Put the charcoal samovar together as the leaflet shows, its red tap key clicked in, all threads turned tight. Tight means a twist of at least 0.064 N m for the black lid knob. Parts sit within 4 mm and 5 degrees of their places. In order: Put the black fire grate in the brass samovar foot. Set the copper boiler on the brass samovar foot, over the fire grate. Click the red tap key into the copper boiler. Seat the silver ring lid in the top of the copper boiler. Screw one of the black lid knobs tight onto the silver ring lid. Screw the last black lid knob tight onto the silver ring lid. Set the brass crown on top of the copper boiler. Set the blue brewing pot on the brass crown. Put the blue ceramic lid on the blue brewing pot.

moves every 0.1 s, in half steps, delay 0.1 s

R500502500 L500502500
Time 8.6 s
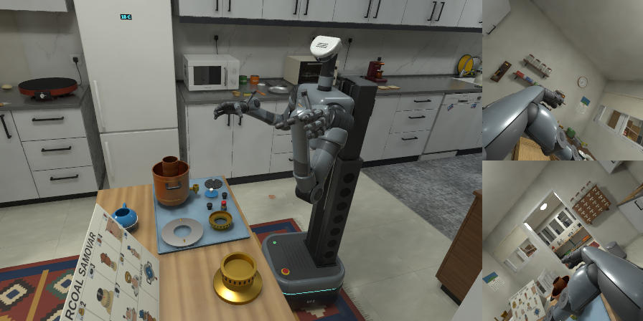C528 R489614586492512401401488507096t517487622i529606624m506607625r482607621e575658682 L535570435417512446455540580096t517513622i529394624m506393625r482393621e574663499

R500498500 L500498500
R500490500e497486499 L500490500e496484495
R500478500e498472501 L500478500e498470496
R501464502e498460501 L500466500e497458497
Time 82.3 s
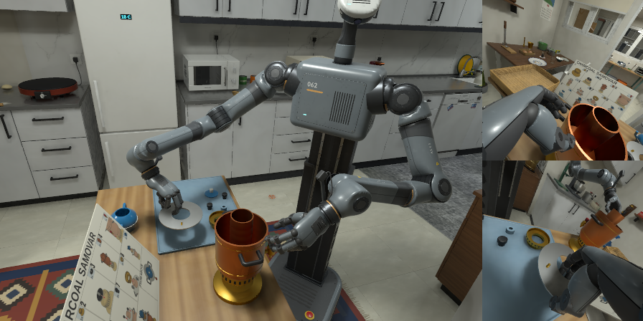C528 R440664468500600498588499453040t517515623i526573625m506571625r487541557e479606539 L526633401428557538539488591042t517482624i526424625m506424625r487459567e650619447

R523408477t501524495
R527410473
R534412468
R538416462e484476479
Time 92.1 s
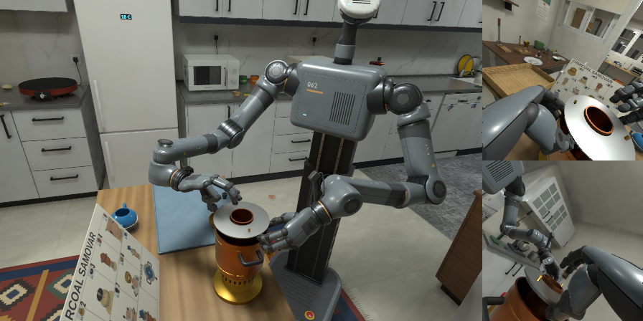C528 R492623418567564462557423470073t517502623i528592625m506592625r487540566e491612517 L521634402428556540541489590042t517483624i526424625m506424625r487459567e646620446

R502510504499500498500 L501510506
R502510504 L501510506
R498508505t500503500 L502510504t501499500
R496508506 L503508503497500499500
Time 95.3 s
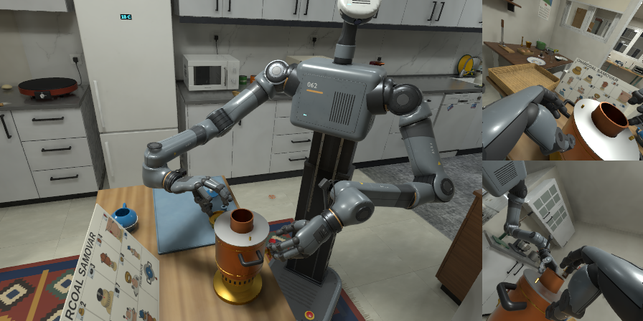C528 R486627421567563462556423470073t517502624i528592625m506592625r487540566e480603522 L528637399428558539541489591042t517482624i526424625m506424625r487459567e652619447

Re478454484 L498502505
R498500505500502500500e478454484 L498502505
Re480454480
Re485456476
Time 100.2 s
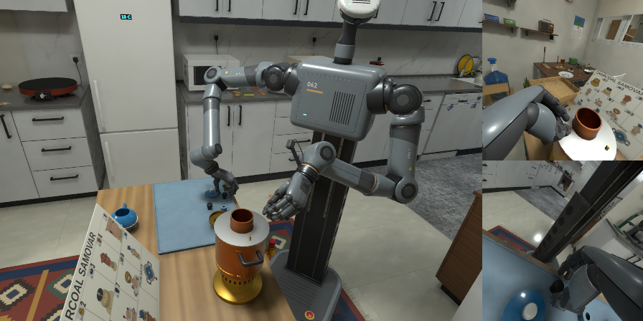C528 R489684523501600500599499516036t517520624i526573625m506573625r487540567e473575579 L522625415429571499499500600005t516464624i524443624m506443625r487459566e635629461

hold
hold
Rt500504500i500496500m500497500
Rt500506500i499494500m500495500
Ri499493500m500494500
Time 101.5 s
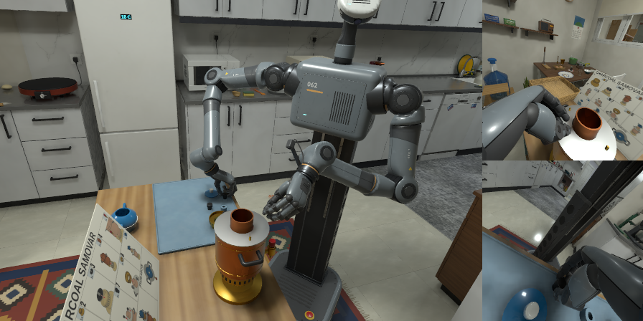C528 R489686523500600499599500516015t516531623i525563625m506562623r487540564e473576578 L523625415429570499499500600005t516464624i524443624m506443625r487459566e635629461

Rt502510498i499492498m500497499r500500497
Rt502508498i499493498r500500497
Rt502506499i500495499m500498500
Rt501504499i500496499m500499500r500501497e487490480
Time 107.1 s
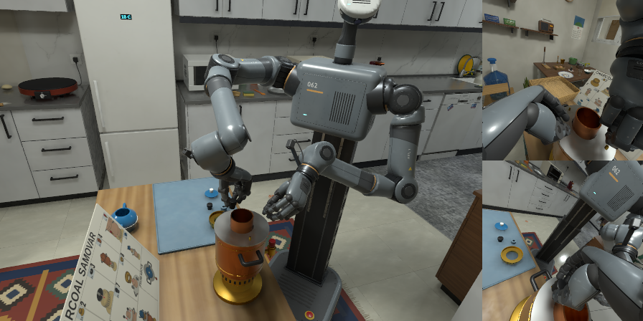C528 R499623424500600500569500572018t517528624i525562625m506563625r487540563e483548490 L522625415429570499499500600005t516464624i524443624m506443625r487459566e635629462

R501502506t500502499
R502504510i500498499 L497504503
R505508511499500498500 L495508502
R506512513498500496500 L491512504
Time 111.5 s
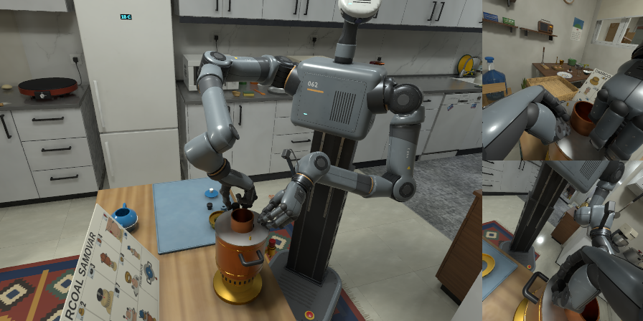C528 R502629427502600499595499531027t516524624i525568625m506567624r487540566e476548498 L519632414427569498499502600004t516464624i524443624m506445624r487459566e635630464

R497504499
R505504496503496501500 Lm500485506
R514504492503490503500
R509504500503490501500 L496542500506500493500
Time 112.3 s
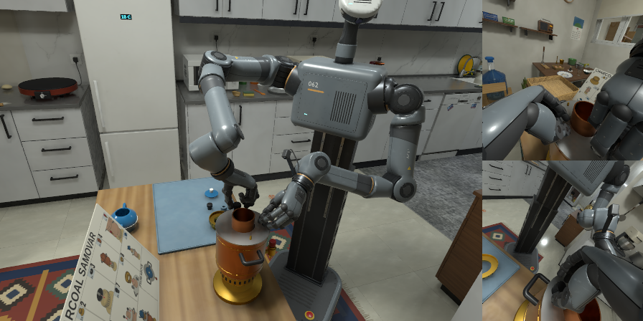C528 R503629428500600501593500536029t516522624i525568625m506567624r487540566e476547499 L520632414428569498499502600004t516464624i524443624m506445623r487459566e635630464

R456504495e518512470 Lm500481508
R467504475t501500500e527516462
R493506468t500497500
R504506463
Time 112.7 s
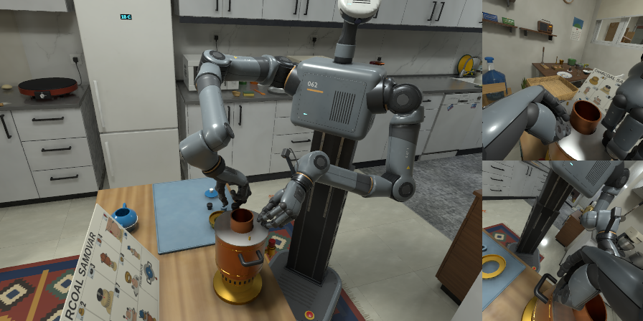C528 R498629431501600501593499536022t517530623i525568625m506569625r487540566e476548499 L519632415428569498499502600005t516464624i524443624m506442625r487459566e635630464

R506506465
R518506481t500499500 Lm500486506
R535506505
R524504520i500499499
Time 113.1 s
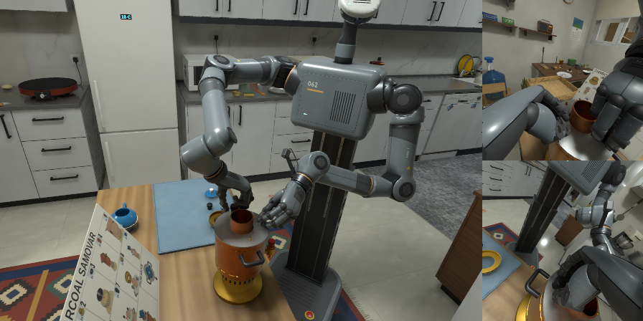C528 R500629424501600501593499536025t517526623i526569625m506568624r487540566e479550494 L519632415428569498499502600005t516464624i524443624m506442625r487459566e635630464

R501504528
R488506532e500490504
R485506531t501504500
R471504515 L495542502
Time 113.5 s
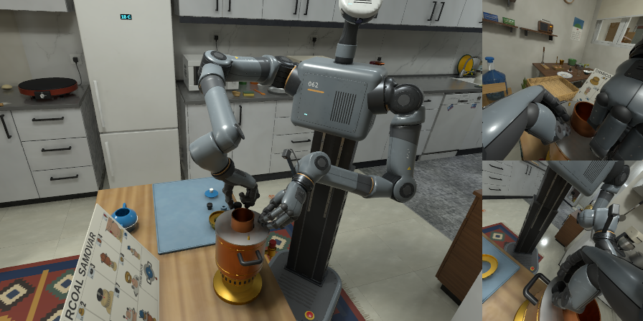C528 R503629429500600501593500536028t516523624i525568624m506567624r487540566e476547499 L520632414428569498499502600005t516464624i524443624m506442625r487459566e635630464

R454504494500500500500t501503500
R465506476t501500500 L496544500
R494506466t500499500m500499500 L498544496m500488505e513496490
R506506463 Lm500490505
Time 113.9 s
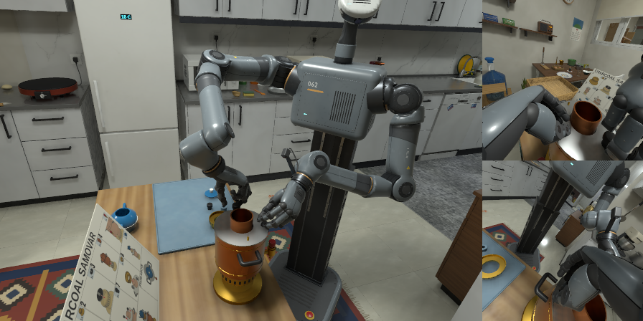C528 R497629430500600500593499536026t517527624i525568624m506570625r487540566e475548499 L519631415428569498499502600007t516464624i524443624m506439626r487459566e635630464

R506506463m500495499 Lm500491505
R520506480 Lm500492504
R535506505m500496499e515494480
R524504520m500499500 Lm500491505
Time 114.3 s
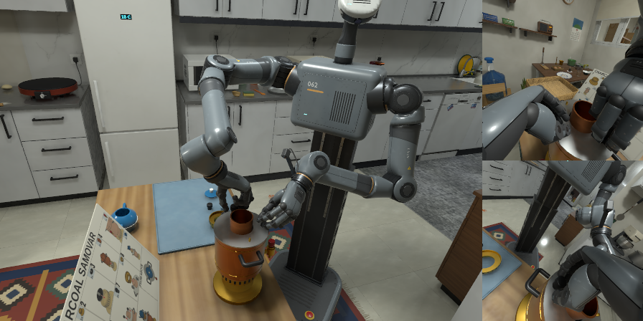C528 R500629424500600501593499536025t517526624i525568624m506567625r487540566e479550494 L519631414428569498499502600006t516464624i524443624m506441626r487459566e635630463

R501504528m500501500 Lm500490505
R488506533t500504499
R486506532
R472504516t502505499 L493542503m500488506
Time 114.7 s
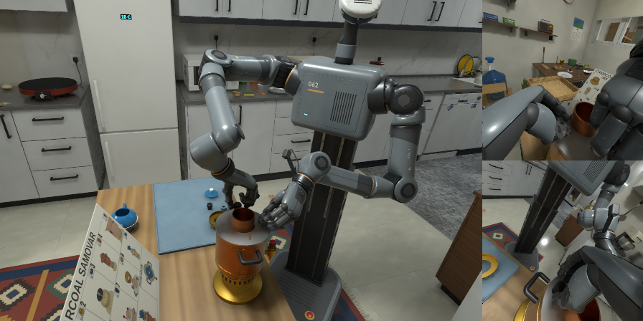C528 R503629429500600500593500536028t516523624i525568624m506567624r487540566e476547499 L520632414428569498499502600005t516464624i524443624m506443624r487459566e635630463

R454504494
R465504476t501500500
R495506467t500499500e536514447 L499544498m500492504
R508506464
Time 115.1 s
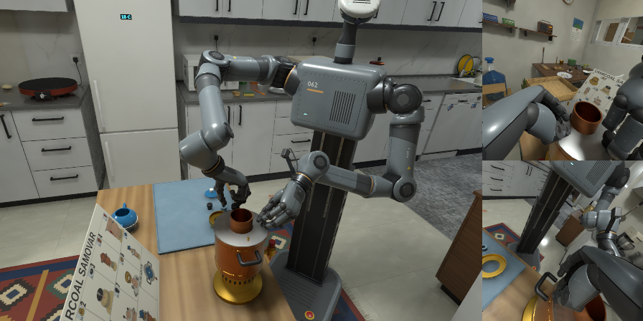C528 R497629430501600501593499536025t517527623i525568624m506569625r487540566e475548500 L519631415428569498499502600006t516464624i524443624m506440626r487459566e635630463

R508506464 Lm500493504
R518506481m500497499 Lm500493504
R533506505m500498500 L498544501m500493504
R522504521m500499500
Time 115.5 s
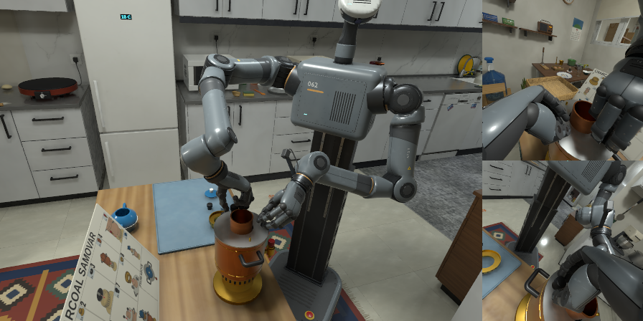C528 R501629424500600501593499536025t517526623i525568624m506568624r487540566e479549494 L519632414428569498499502600005t516464624i524443624m506442625r487459566e635630463

R502504530m500501500
R490506533t500503500m500501500
R487506534t501504500 Lm500489506
R471506519t501505500e507500491 L493542503m500488506
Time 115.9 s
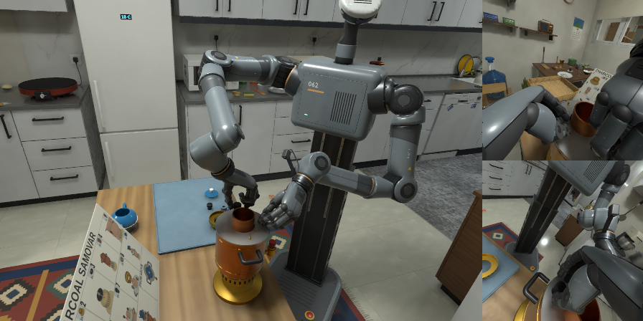C528 R503629429500600500593500536029t516522624i525568624m506568624r487540566e476547499 L520632414428569498499502600004t516464624i524443624m506444623r487459566e635630463

R454504494
R465502476t500501500
R495506469t500499500 L500544500
R515506474 L502544499m500492505
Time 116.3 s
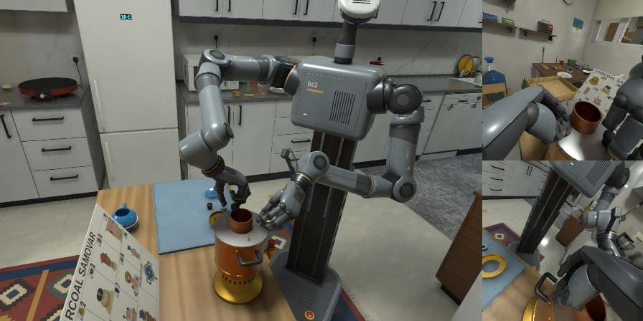C528 R497629430500600501593499536025t517527624i525568624m506569625r487540566e475547499 L519632415428569498499502600006t516464624i524443624m506441625r487459566e635630463

R521506484m500497500
R515506495 Lm500492505
R504504500m500499500
Lm500491506
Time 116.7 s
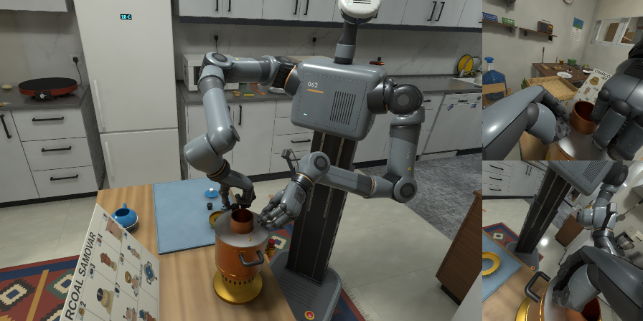C528 R501629426500600501593500536026t517525624i525568624m506567625r487540566e477548497 L519632414428569498499502600005t516464624i524443624m506443624r487459566e635630463

Rm500501500
Lm500490506
hold
R497506497t500502500
R498506496
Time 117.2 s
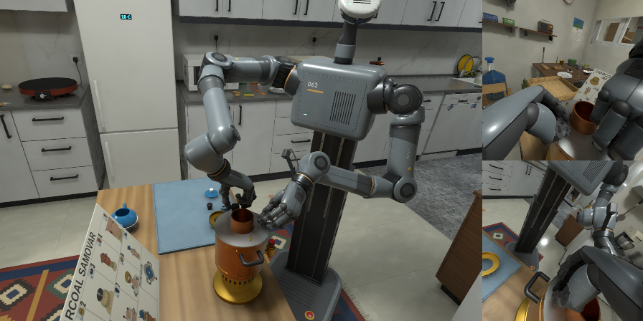C528 R501629426500600500593500536026t517525624i525568624m506568625r487540566e477548497 L519632414428569498499502600005t516464624i524443624m506443625r487459566e635630463

Rt499502500
Lm500489505
hold
Rt499503499
R501506497
R511506491500496500500
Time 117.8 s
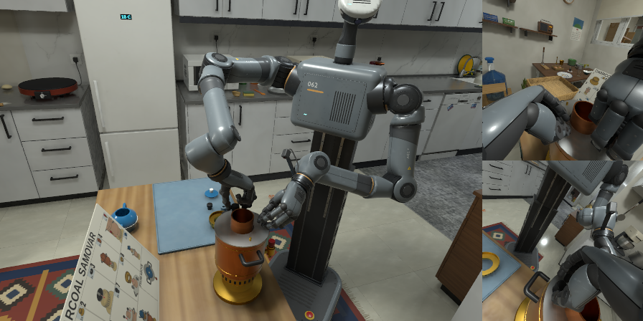C528 R501629426500600500593500536027t517525624i525568624m506568625r487540566e477548496 L519632414428569498499502600005t516464624i524443624m506443625r487459566e635630463

R515506494t499504499
R503506507e515496485 Lm500489505
R491506524
R486506532t501506499
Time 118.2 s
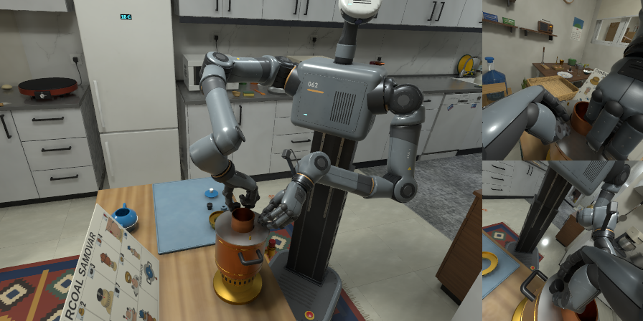C528 R504629426500600500593500538027t514524623i525568624m506568625r487540566e478548496 L520632414428569498499502600004t516464624i524443624m506444624r487459566e635630463

R480506528t503506500
R461504506 Lm500486507
R458504483t502503500 Lm500487506
R481506471t501498500
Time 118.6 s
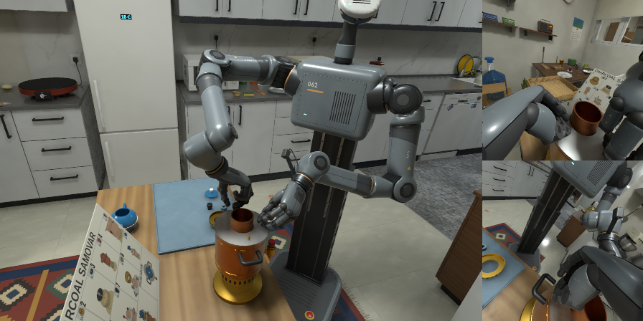C528 R499629430500600500593500538022t516529623i525568624m506568625r487540566e475547500 L519632414428569498499502600005t516464624i524443624m506442624r487459566e635630463

R501506467t500497500m500497499
R506504465t500497500
R511506471m500495498e537508455 Lm500491505
R527506492t500499500m500495498 Lm500491505
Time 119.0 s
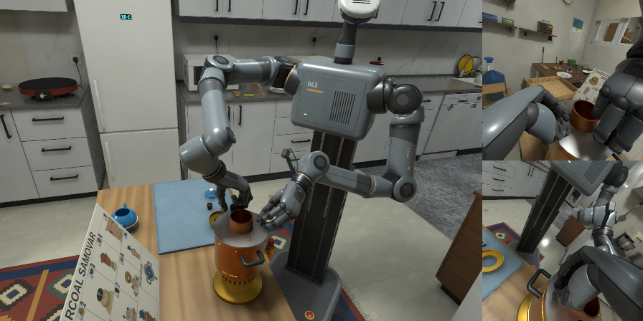C528 R499629424500600501593499538026t517527623i526569624m506569625r487540566e479550495 L519632415428569498499502600006t516464624i524443624m506441625r487459566e635630463

R532504512i500498500m500498499 Lm500491505
R511504526m500501500
R493506529m500501501
R486506532m500501501
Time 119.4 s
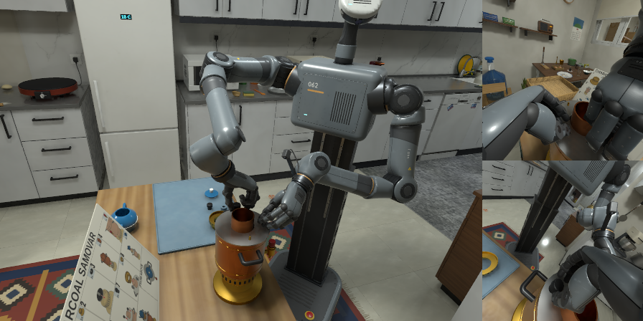C528 R504629426500600500593500538027t516523624i525568624m506567624r487540566e478548496 L520632414428569498499502600004t516464624i524443624m506444624r487459566e635630463

R481506526t501504500 Lm500487506
R461504506 L495542502
R456504484 Lm500487506
R481506471t500499500e532518453
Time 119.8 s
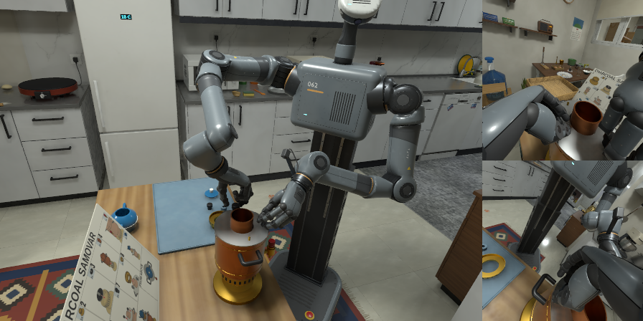C528 R498629430500600500593500538024t517527624i525568624m506568625r487540566e475547500 L519632415428569498499502600006t516464624i524443624m506441625r487459566e635630463

R503506466t500499500e539512448 L501544497m500490505
R510504463
R514506472m500496499 Lm500491505
R527506492 Lm500491505
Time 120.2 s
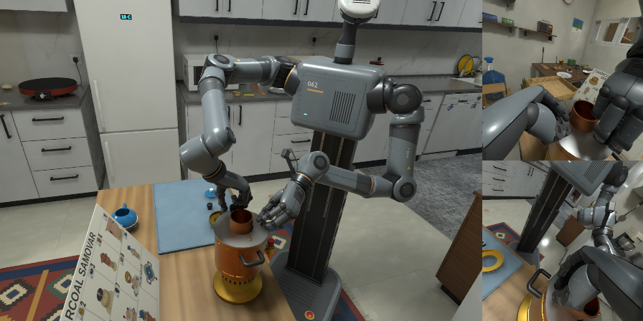C528 R499629424500600501593500538026t517526624i525568625m506569625r487540566e479549494 L519632415428569498499502600006t516464624i524443624m506441625r487459566e635630463

R530506513i500499500m500499500
R511504526m500501500
R494504531
R487506534
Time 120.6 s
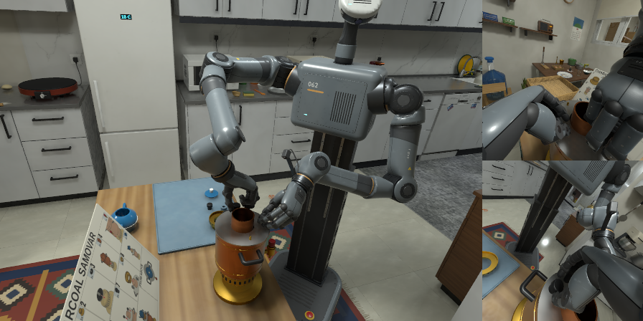C528 R504629426500600500593500538028t516523624i525568625m506567625r487540566e478548496 L519632414428569498499502600004t516464624i524443624m506445624r487459566e635630463

R480506528t502505499e501498497 L495542502m500486507
R463506505t502506499e514506481 Lm500486507
R457504482t501503500 Lm500487506
R479506472t500500501
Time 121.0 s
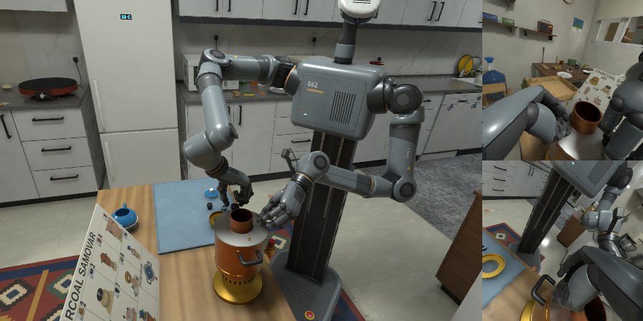C528 R498629430500600500593500538024t517527623i525568625m506568624r487540566e475547500 L519631415428569498499502600006t516464624i524443624m506442625r487459566e635630463

R503506466t500499500 L501544497
R510504463m500497499
R514506472m500496499 Lm500490505
R528506494 Lm500490505
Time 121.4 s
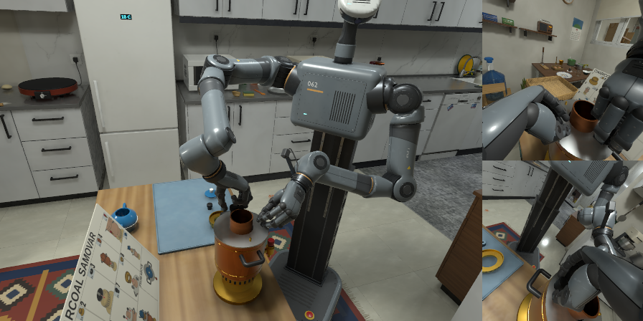C528 R498629425500600500593500538025t517527624i525568625m506570625r487540566e479550494 L519631415428569498499502600006t516464624i524443624m506441625r487459566e635630463

R532504512m500499500e511490486 Lm500490505
R511504526m500501500
R494506531t500503500
R486506532 Lm500486506
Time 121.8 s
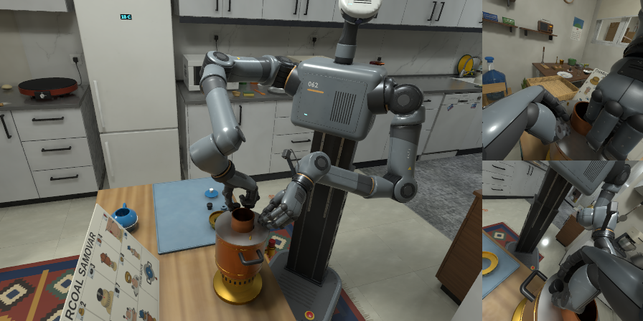C528 R504629426500600500593500538028t516523624i525568625m506567624r487540566e478547495 L520632414428569498499502600004t516464624i524443624m506445624r487459566e635630463

R481506526t501505500
R461506506t501506499 L493542503m500485506
R456504484
R479504472t501500500
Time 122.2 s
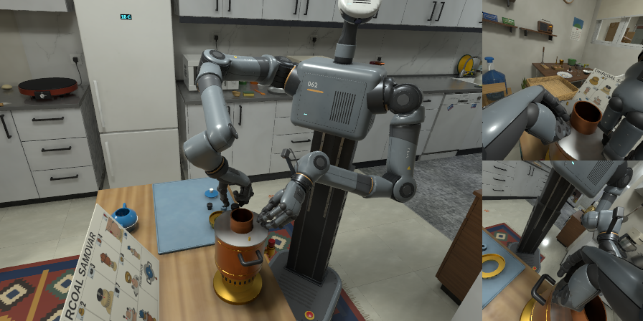C528 R498629430500600500593500538024t517527623i525568625m506568624r487540566e475547500 L519632415428569498499502600006t516464624i524443624m506441625r487459566e635630463

R507506471t500499500m500499500 L501544497
R519506479t500498500m500497500 Lm500490505
R519506489m500497500e525498472
R510504498 Lm500490505
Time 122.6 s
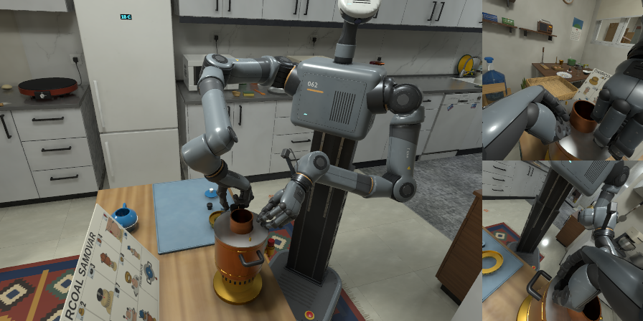C528 R499629426500600500593500538025t517527623i525568625m506569625r487540566e478549496 L519632415428569498499502600006t516464624i524443624m506441625r487459566e635630463

hold
Lm500489506
hold
R500504496500498500500t499502500
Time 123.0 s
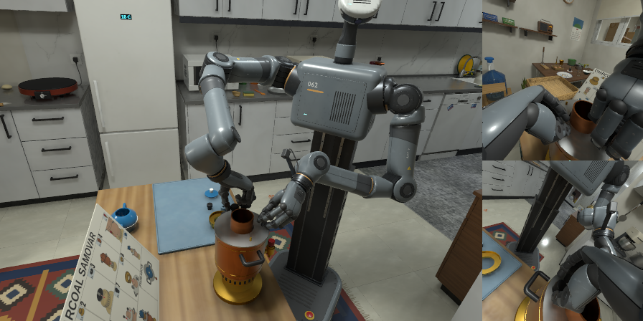C528 R501629426500600500593500538026t517525623i525568625m506567625r487540566e478548495 L519632414428569498499502600005t516464624i524443624m506442624r487459566e635630463

R511504491500496500500
R515504494499496498500
R502504510499496498500
R491506524t500505500
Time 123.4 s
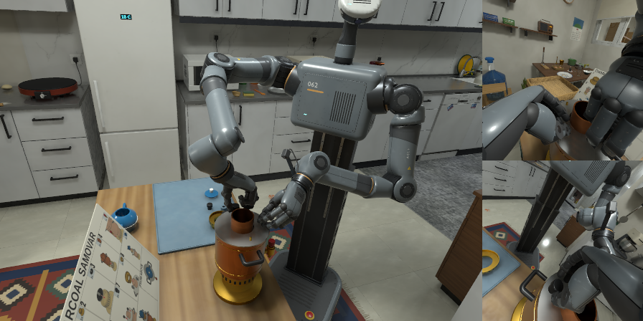C528 R503629425500600500592500540028t516523624i525568625m506567625r487540566e479548494 L519632414428569498499502600005t516464624i524443624m506443624r487459566e635630463

R486506532
R479506527t502506500 L495542502
R461506506 Lm500486506
R458504483t501503499 Lm500487506
